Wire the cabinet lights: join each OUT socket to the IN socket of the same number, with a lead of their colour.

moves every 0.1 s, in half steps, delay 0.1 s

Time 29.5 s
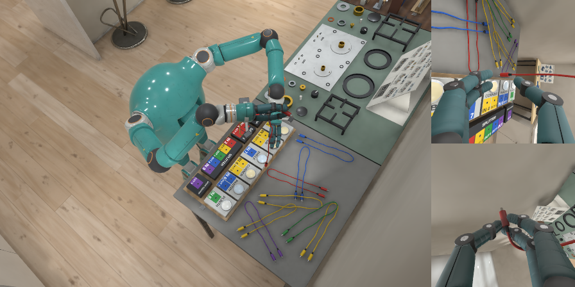C561 R522716389599511509487594531000t500491644i512514646m488503645e412763372 L518831419490555417477417448036t500527646i512474647m488474647e520792542

L502510506507454569500
L501514504507454569500
L499514504508454571500
L500514506509456568500
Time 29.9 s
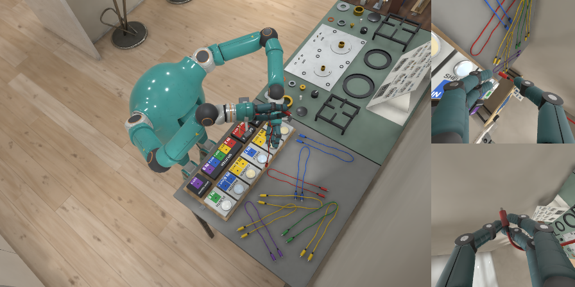C561 R522716389599511509487594530000t500491644i512514646m488503645e412762372 L518833420490554417539425447036t500527646i512474647m488474647e519791543

L502514506509454568500
L501514504507454569500e497484499
L501512504507454569500
L500512506510454570500
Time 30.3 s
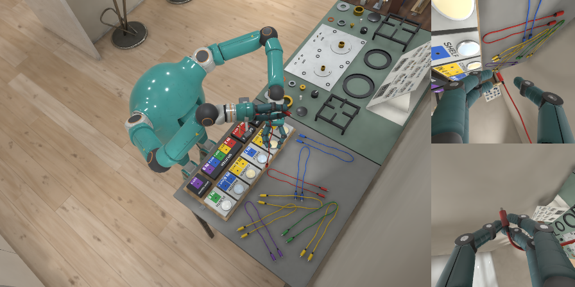C561 R522716389599511509487594531000t500491644i512514646m488503645e412762372 L518836421490554416586462465036t500527646i512474647m488474647e519789544

L499514504508464558500
L501506502503482529500
hold
L500498500
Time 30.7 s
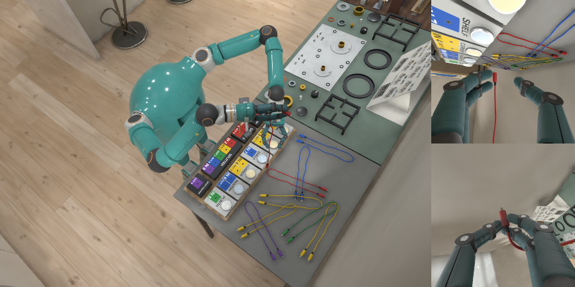C561 R522716389599511509487594531000t500491644i512514646m488503645e412762372 L518839422490554417599500488036t500527646i512474647m488474647e519788543

hold
L500500500500500500500
L500500500
hold
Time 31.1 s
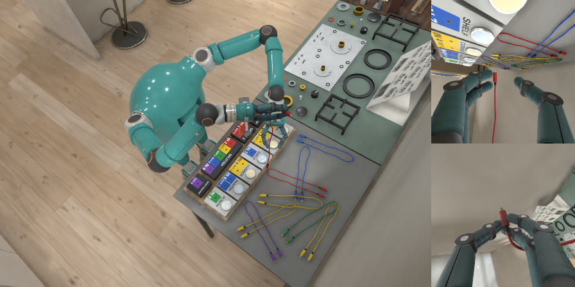C561 R522716389599511509487594531000t500491644i512514646m488503645e412762372 L518839422490554417599500488036t500527646i512474647m488474647e519788543

hold
L488504475501500504500
L474506450505500509500
L469508441506500511500
L472508446505500509500
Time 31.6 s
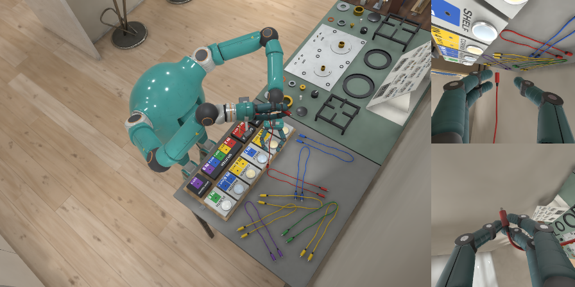C561 R522716389599511509487594530000t500491644i512514646m488503645e412762372 L515839415487555418599505488036t500527646i512474647m488474647e520787534

L483504468502500506500
hold
hold
hold
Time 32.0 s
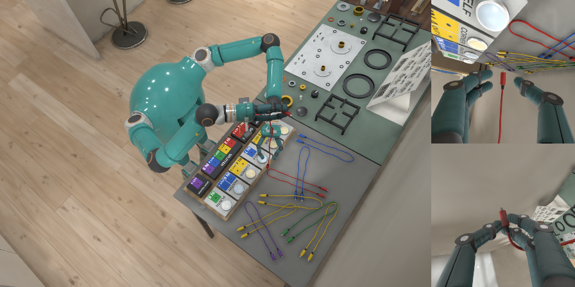C561 R522716389599511509487594530000t500491644i512514646m488503645e412762372 L512840409485556418599508488036t500527646i512474647m488474647e520787529

hold
hold
hold
L498500482500498500500t500495500i500504500m500504500
L497502463i500505500m500505500
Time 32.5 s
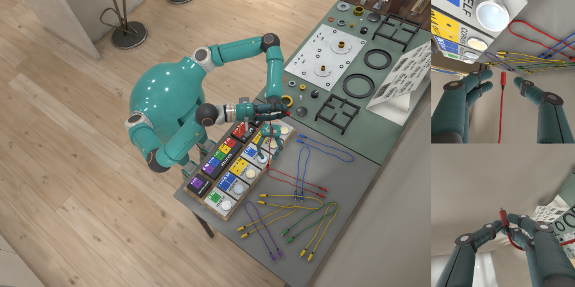C561 R522716389599511509487594531000t500491644i512514646m488503645e412762372 L512840409485556418599508488036t500527646i512474647m488474647e521787530

L496502453t500498500i500501500m500501500
L496500459t500493498i500506499m500506499
L498500475t500496499i500502499m500503499
Lt500491497i500507498m500507498
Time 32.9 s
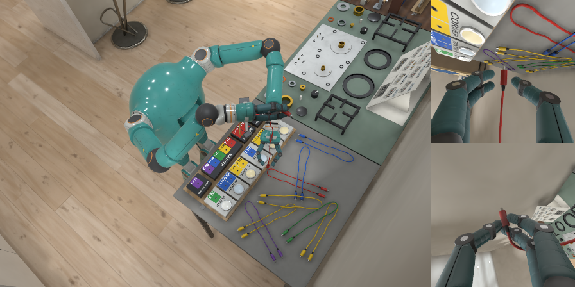C561 R522716389599511509487594531000t500491644i512514646m488503645e412762372 L511841400486556418599508489024t500520645i512479646m488480646e520787520

L500500500t500502501i500499501m500499501
Lm500498501
hold
Li500499500
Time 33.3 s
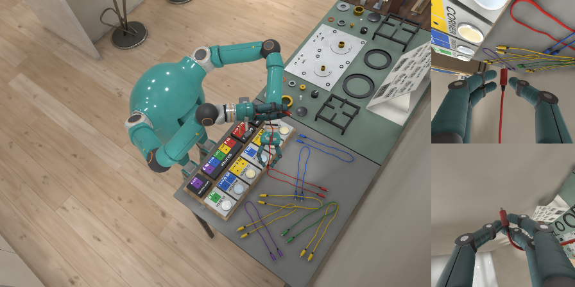C561 R522716389599511509487594530000t500491644i512514646m488503645e412762372 L511841400486556418599508489022t500519645i512480646m488481646e520787520

Lt500501500
hold
Lt500496500i500504500m500504500
L502500499t500495500i500505500m500505500
L504500499t500495500i500505500m500505500
Lt500495500i500505500m500505500
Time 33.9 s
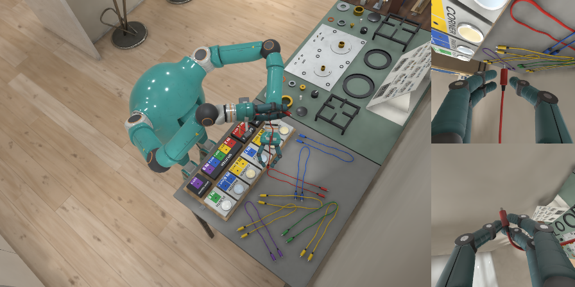C561 R522716389599511509487594531000t500491644i512514646m488503645e412762372 L511841400486556418599508489019t500518645i512482647m488483647e520787520

Lt500495500i500505500m500505500
Lt500495500i500505500m500505500
Lt500495500i500505500m500505500
Lt500501500i500505500m500500499
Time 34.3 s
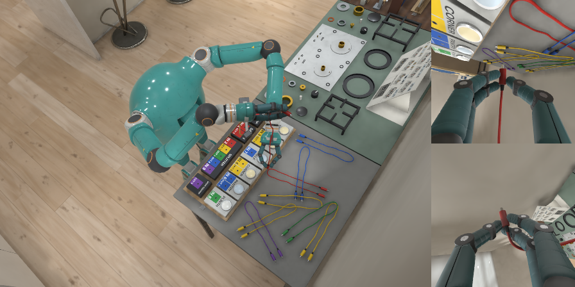C561 R522716389599511509487594531000t500491644i512514646m488503645e412762372 L511841399486556418599508489009t500513646i512488647m488487647e520787520

Lt500496498i500503499m500504498
Lt500489495i500506497m500509497
Lt500483492i500509495m500512495
Lt500487494i500507496m500510496
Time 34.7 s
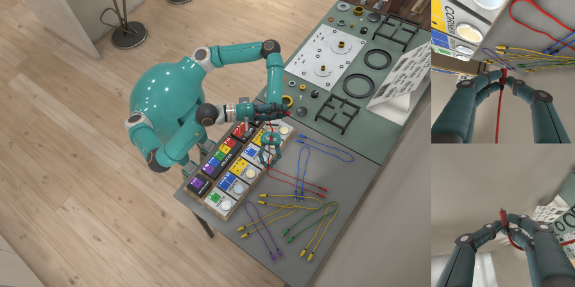C561 R522716389599511509487594531000t500491644i512514646m488503645e412762372 L511841399486556418599508489006t500512645i512490647m488489647e520787520

Li500507497m500511496
hold
Lt500488495
Lm500512495
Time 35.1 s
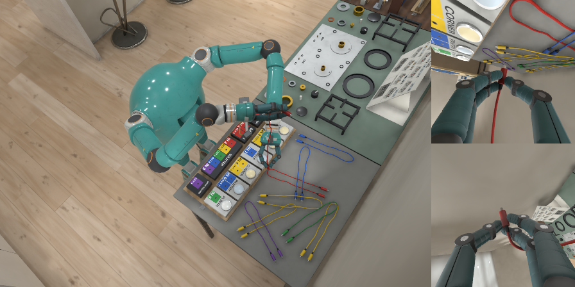C561 R522716389599511509487594530000t500491644i512514646m488503645e412762372 L511841399486556418599508489003t500510645i512491646m488489647e520787520

Li500508497
R498502501 Lt500487494m500513495
R492516507503496503500 L500498506499502498500
R484536516509492508500 L499498517501504497500i500509496m500513494
R472568530515488514500e469526468 L497496530502508499500
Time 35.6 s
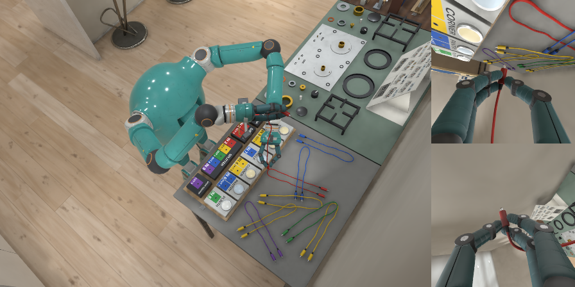C561 R521718390599512511485594532000t500491644i512514646m488503645e411763372 L511840400486556418599507488003t500510645i512491646m488489647e521788520

R459592542519484521500e462536460 L497494543504512501500t500486493m500514494e503512522
R454604546522484524500t500510496i500489496m500494497 L493494559504514501500e501512550
R453600549524484524500t500511495i500488496m500493497 L493488569504518499500t500485493i500510496
R457606549523484526500t500513494i500486495m500492496 L493494578506518500500m500515494
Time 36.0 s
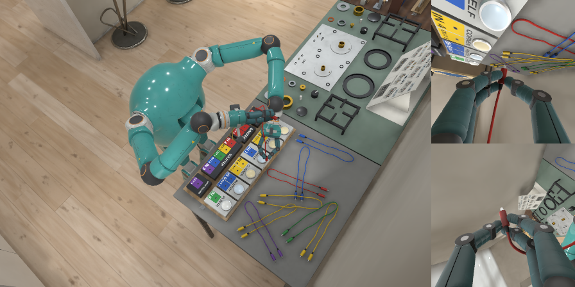C561 R511738399594524524467584543000t500492644i512514647m488503645e404771364 L510839411479558422598508479003t500510645i512491646m488489647e521789529

R458604551522482529500m500492496 L495490575504520501500
R460604553522484529500t500513493i500485494m500492496 L494492573504520501500
R463604556522486529500e483534485 L495492575504520501500
R463604562520486531500 L493490576504520501500
